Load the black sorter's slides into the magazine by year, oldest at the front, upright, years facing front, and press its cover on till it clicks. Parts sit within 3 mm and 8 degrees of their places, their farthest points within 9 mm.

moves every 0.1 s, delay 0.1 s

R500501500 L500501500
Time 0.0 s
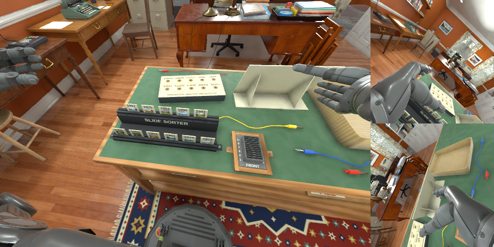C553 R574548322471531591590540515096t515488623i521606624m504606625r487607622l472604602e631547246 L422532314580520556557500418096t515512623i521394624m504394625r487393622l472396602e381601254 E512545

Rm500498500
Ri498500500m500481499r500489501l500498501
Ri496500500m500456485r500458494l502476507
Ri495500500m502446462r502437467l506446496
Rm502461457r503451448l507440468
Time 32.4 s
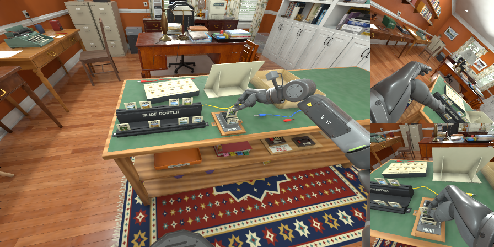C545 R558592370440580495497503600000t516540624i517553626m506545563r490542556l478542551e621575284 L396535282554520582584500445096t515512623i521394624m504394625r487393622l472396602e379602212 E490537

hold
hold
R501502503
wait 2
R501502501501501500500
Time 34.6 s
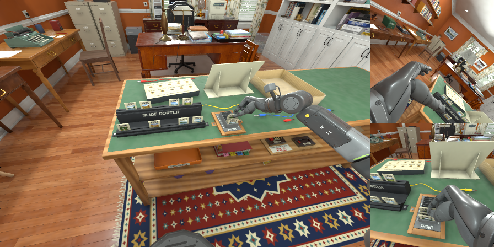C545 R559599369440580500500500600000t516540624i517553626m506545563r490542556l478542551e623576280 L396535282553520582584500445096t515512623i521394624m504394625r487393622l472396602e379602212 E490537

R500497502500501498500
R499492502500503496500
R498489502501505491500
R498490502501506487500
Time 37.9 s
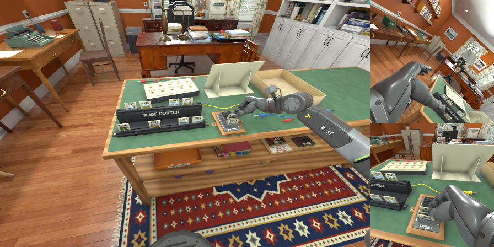C545 R560599369441581501496496600000t516539625i517553626m506545563r490543556l478542551e623576279 L396535282553520582584500445096t515512623i521394624m504394625r487393622l472396602e379602212 E490537

Rt500499500i500502500
R500500503t500499499i500503500
R499498502t501498499i500505500
R495494502499500501500t500494499i499512499m500499504r500498504l500500502
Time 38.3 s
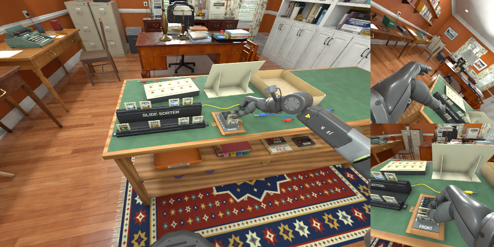C545 R559599369441581501496496600000t516536625i517552626m506545563r490543556l478542551e623576279 L396535282553520582584500445096t515512623i521394624m504394625r487393622l472396602e379602212 E490537

R488491503499500503500t499494500i498514498m500498507l500499503
R471494504498500506500t499497500i499507498m500498507r500498507l501497504
R457500504497501509500t499501500i499502500m500500506l501498505
R449504503496501510500i500498501m500501504r500500504l500500503
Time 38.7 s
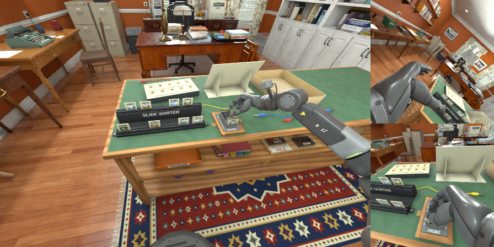C545 R550596369436577499496498600008t515531624i516563624m506542570r490541562l479539555e621577282 L396535282553520582584500445096t515512623i521394624m504394625r487393622l472396602e379602212 E490537

R449504503496501511500m500500502r500500502l500500503
R449504503496501511500i500499500m500500502r500500502
R453505503496500510500
R465511503497500507500m500501501r500500501l500500501
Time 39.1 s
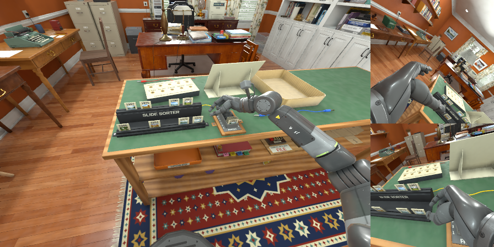C545 R529597369425566495497504600005t515532624i516562625m506543574r490540565l478539559e613585290 L396535282553520582584500445096t515512623i521394624m504394625r487393622l472396602e379602212 E490537

R480518503498501504500
R493519503
R499515503500500501500
R501508503
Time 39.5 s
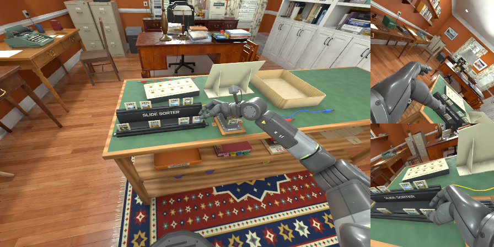C545 R521602369422562494497506600006t515532624i516562625m506544574r490540566l478539559e608590292 L396535282553520582584500445096t515512623i521394624m504394625r487393622l472396602e379602212 E490537

R501504502
hold
hold
hold
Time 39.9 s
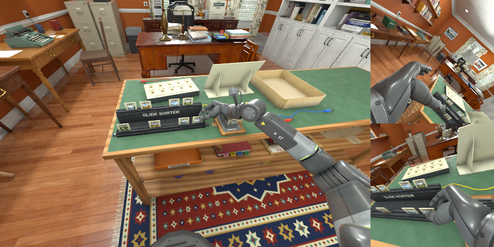C545 R521603369422562494497506600006t515532624i516562625m506544574r490540566l478539559e608591292 L396535282554520582584500445096t515512623i521394624m504394625r487393622l472396602e379602212 E490537

hold
hold
hold
R501503503t500505500i500496500
hold
